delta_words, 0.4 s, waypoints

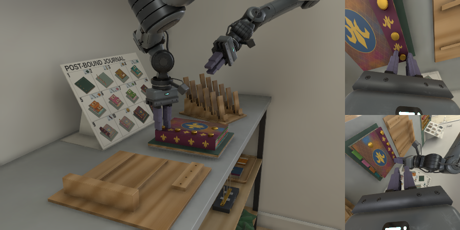R 129 160 1057, -59 54 -59, -35 -84 -41, 13. L -34 328 958, 0 100 0, -79 0 -61, 24. Base. Camera 1220, 0 29 96, 100 1 0

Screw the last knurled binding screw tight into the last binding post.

R up 1 L right 0 ccw 30 close 13 B500500500
